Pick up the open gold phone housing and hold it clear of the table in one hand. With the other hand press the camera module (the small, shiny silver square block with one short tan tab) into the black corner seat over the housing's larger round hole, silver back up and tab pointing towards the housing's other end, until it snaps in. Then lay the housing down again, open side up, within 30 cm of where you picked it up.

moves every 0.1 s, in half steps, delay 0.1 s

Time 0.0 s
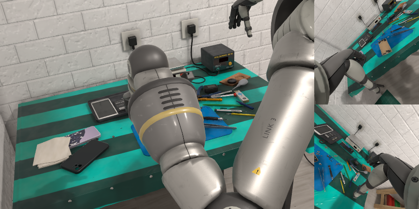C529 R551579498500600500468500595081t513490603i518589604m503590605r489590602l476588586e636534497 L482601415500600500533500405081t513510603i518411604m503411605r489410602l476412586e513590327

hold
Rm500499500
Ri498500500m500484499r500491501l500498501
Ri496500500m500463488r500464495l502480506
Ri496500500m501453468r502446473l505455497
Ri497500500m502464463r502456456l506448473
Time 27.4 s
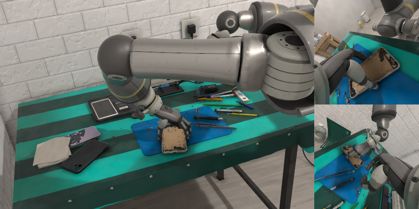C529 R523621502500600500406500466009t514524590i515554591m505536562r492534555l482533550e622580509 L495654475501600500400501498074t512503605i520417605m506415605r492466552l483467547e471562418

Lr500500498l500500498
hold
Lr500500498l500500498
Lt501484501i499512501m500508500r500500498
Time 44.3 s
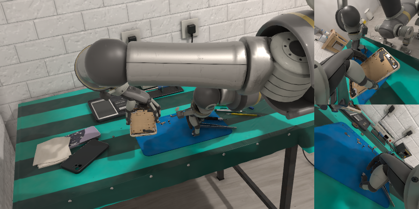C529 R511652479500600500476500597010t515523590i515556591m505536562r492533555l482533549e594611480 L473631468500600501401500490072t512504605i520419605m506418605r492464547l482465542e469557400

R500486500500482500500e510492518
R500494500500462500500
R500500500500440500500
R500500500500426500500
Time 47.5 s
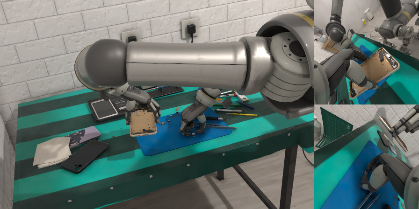C529 R511657480500600500404500473009t515524590i515555591m505536562r492534556l482533550e609603497 L473631468500600501401500490072t512504604i520419605m505418606r492464547l482465542e469558400

Rt500505500i501495500
hold
Ri501495500
Ri500495500
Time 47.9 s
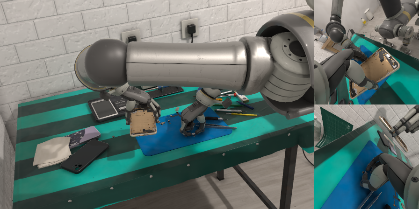C529 R511657480500600500404500473002t515529590i516550591m505536562r492534556l482533550e609603497 L473631468500600501401500490072t512504604i520419605m505418606r492464547l482465542e469558400

Rt500501500i500495500
Rt500502500i500497500
Rt500500499i500499499m500500499r500500499l500500499
Rm500500498r500500498l500500498
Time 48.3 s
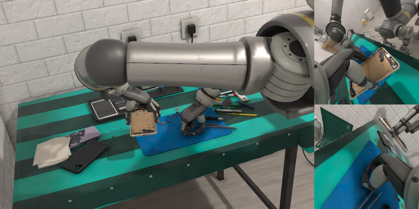C529 R511657480500600500404500473000t515529591i515547592m505536562r492534556l482533550e609603497 L473631468500600501401500490072t512504604i520419605m505418606r492464547l482465542e469558400

Rt500502499i500497499
Rm500500498r499500498l500500498
Rm500500498r499500498
Rl500501499
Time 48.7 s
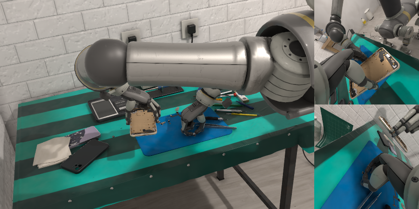C529 R511657480500600500404500473000t514528590i515546592m506536560r492534553l482533548e609603497 L473631468500600501401500490072t512504604i520419605m505418606r492464547l482465542e469558400

hold
Rm500500499
hold
R501502502499498498500
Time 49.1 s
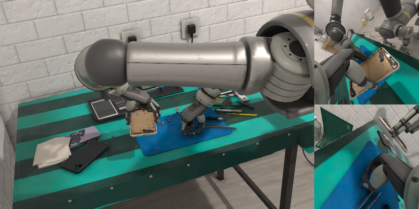C529 R511657480500600500404500473000t514528590i515546592m506536559r491534552l482534547e609603497 L473631468500600501401500490072t512504604i520419605m505418606r492464547l482465542e469558400

R501500502
R501494502 Li498519500m501510499
R500488500
R500484500
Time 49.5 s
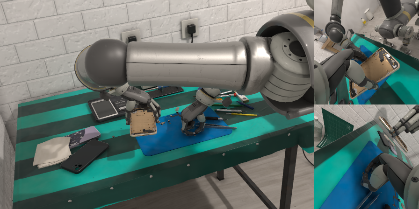C529 R511656480501600500404501472000t514528591i515546592m506536558r491534552l482534547e609602498 L473631468500600501401500490072t512504604i519419605m506419605r492464547l482465542e469558400

R500482500
R498482501
R498486501
R500492500
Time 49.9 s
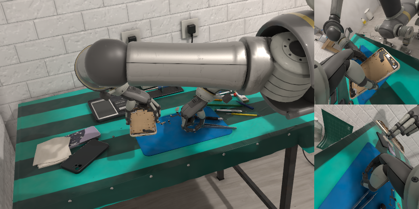C529 R511653480501600500404500472000t514528591i515546592m506536558r491534552l482534547e609600498 L473631468500600501401500490072t512504604i519420605m506419605r492464547l482465542e469558400

hold
hold
hold
R508474504498502501500 L520496498
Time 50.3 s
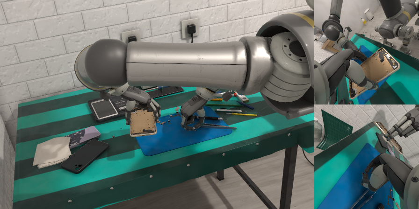C529 R511652480501600500404500472000t514528591i515546592m506536558r491534552l482534547e610600498 L473631468500600501401500490072t512504604i519420605m506419605r492464547l482465542e469558400

R516448513498504501500e520470522 L541492496499502498500
R525430519497508500500 L559488493
R527424521496510498500 L565490491500504500500
R530422523494514499500 L566490490500504500500
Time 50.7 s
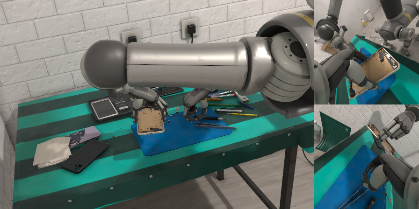C529 R516639483501600498403500477000t514528591i515546592m506536558r491534552l482534547e615594504 L484630466500600500400500492072t512504604i519420605m506419605r492464547l482465542e469557396

R530422525493518500500 L568488492499504498500
R528428522490524497500 L566488493
R518438515489528495500e518462515 L561490494499504498500
R494462499490526497500 L556490493
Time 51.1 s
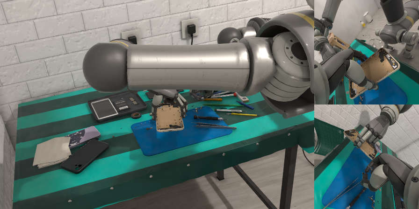C529 R521625487501600492400500491000t514528591i515546592m506536558r491534552l482534547e621586508 L496627465501600500400501494072t512504604i519420605m506419605r492464547l482465542e469557395

R472486485492520496500 L549492493
R464500476496512498500 L541494493499502498500
R468504479 L534494496
R482504485 L522494500
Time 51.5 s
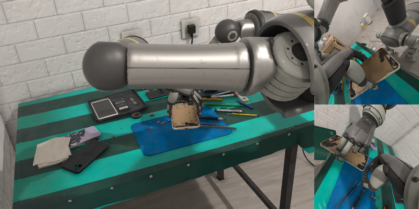C529 R516622484502599488400502504000t514528591i515546592m506536558r491534552l482534547e614585506 L506626464501600499400501496072t512504604i519420605m506419605r492464547l482465542e469556395

L507498500
hold
hold
Lt503469500i499519501m499510500
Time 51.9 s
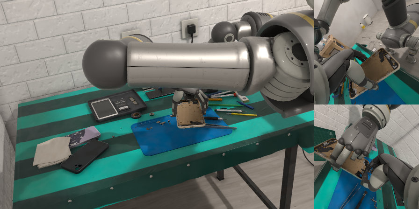C529 R514622483501599488400502503000t514528591i515546592m506536558r491534552l482534547e613585505 L508625464501600499400501496072t512504604i519420605m506419605r492464547l482465542e469556395

hold
hold
R498506497497500500500
R498510494
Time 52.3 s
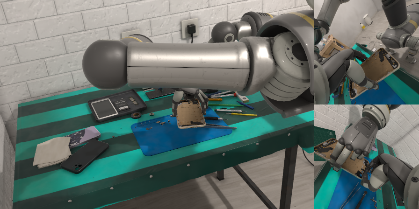C529 R514622483501599488400502503000t514528591i515546592m506536558r491534552l482534547e613586505 L508625464501600499400501496072t513504604i520419605m505418605r492464547l482465542e469556395

R497514492496498501500
R498514494496498501500
R498514497
R499512498
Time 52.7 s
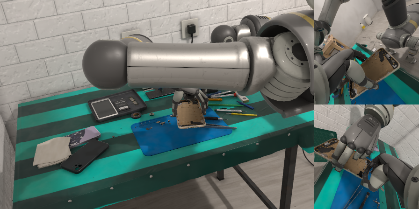C529 R514626482502599485400502502000t514528591i515546592m506536558r491534552l482534547e613588505 L508625464501600499400501496072t513504604i520419605m505418605r492464547l482465542e469556395

R500510500
R501506502
hold
R500502500
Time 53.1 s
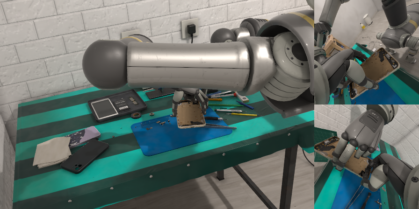C529 R514627482501599485400502502000t514528591i515546592m506536558r491534552l482534547e613589504 L508625464501600499400501496072t513504604i520419605m505418605r492464547l482465542e469556395

Rt500501500i500499500 Lt501470500
Rt500499500i500501500
hold
Rt500498500i500502500
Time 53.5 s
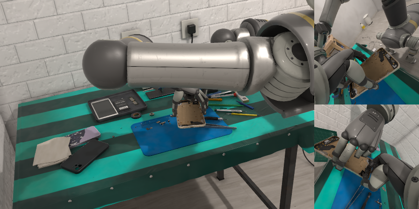C529 R514627482502599485400502503001t514528591i515547592m506536558r491534552l482534547e613589504 L508625464501600499400501496072t512504604i520419605m505418605r492464547l482465542e469556395

Rt500496500i499506500m500500502r500500501l500500501
Rt500496500i499507500r500500502l500499502
Rt500498500m500500503
Rr500500502l501499502
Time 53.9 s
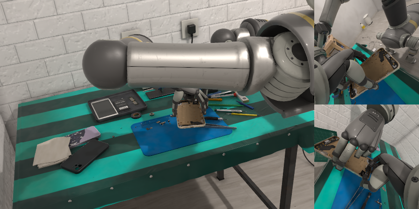C529 R514627482502599485400502503008t514525591i515553592m506536560r491534553l482533548e613589504 L508625464501600499400501496072t512504604i520419605m505418605r492464547l482465542e469556395

Rm500500502
hold
R500496500
R500492500
R500484500
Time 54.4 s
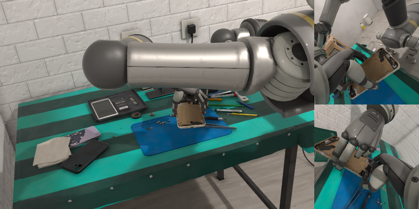C529 R514627482502599485400502503009t514524591i514554592m506536562r491534555l482533550e613588504 L508625464501600499400501496072t512504604i520419605m505418605r492464547l482465542e469556395

R500480500
R500480503
R501482504
R501488504
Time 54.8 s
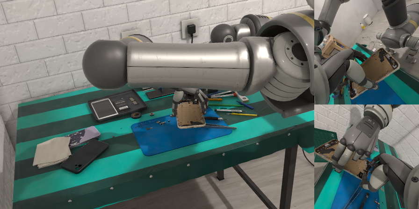C529 R514622482501599485400502503009t514524591i514554592m506536562r491534555l482533550e613586505 L508625464501600499400501496072t512504604i520419605m505418605r492464547l482465542e469556395

R501492502
hold
hold
Lt500470500
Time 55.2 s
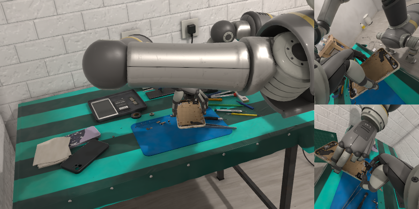C529 R514621482502599485400502503009t514524591i514554592m506536562r491534555l482533550e613586505 L508625464501600499400501496072t512504604i520419605m505418605r492464547l482465542e469556395

hold
hold
hold
hold
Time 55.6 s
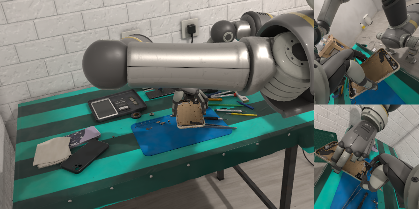C529 R514621482502599485400502503009t514524591i514554592m506536562r491534555l482533550e613586505 L508625464501600499400501496072t510504604i520419605m505418605r492464547l482465542e469556395

Lt503470500
hold
hold
R502500510490510492500t500497500i500503499
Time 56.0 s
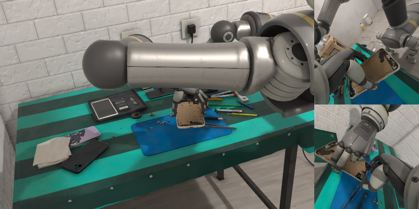C529 R514621482502599485400502503009t514524591i514554592m506536562r491534555l482533550e613586505 L508625464501600499400501496072t511504604i520419605m505418605r492464547l482465542e469556395

R505500521481518484500t500496500i500504499e493490500
R506502525475524478500e489488498
R507502524471528476500e486494498
R506504523470530475500 Lt504470500
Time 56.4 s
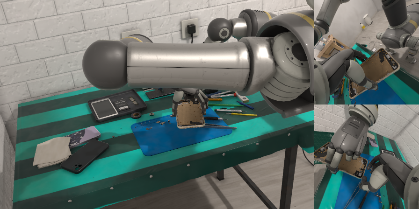C529 R515621486510595470402515515014t514521591i514558591m506536562r491534555l482533550e611584505 L508625464501600499400501496072t511504604i520419605m505418605r492464547l482465542e469556395

R505508521469530473500
R505508518469530473500e482482495
R507508517470530475500e486468500
R507506517472530473500e484470499
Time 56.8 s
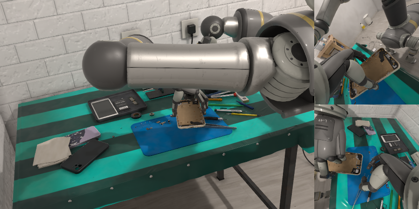C529 R517623490519580444415542531014t514521591i514558591m506536562r491534555l482533550e608581504 L508625464501600499400501496072t512504604i520419605m505419605r492464547l482465542e469556395

R505508514472530473500e483490493
R502508513470530475500e480502489
R505510511470530475500
R505510511470530475500
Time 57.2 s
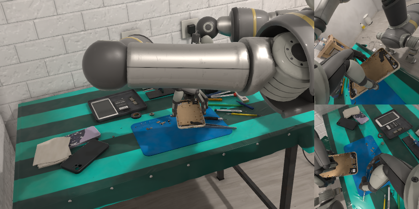C529 R518624492518562424433564537014t514521591i514558591m506536562r491534555l482533550e604581502 L508625464501600499400501496072t512504604i520419605m505419605r492464547l482465542e469556395

R504510509470528475500
R502510506470528475500
R502510503472530473500
R502508503472530473500 Lt501469499
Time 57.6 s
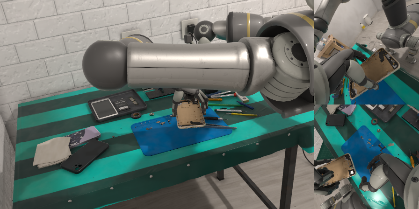C529 R518625493509541409455583533014t514521591i514558591m506536562r491534555l482533550e600584499 L508625464501600499400501496072t512504604i520419605m505419605r492464547l482465542e469556395

R502508503470530475500
R502510499470530475500
R502510496470528475500
R501506494470528475500
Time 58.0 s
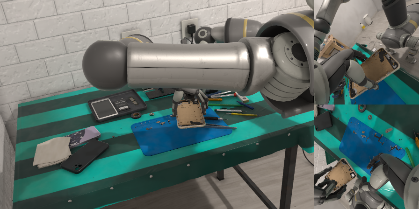C529 R518626493496522403475594522014t514521591i514558591m506536562r491534555l482533550e598587497 L508625464501600499400501496072t512504604i520419605m505418605r492464547l482465542e469556395

R500506493470530475500
R497506485473528475500
R495506479475524478500e511516502
R493502473485514489500e513510505
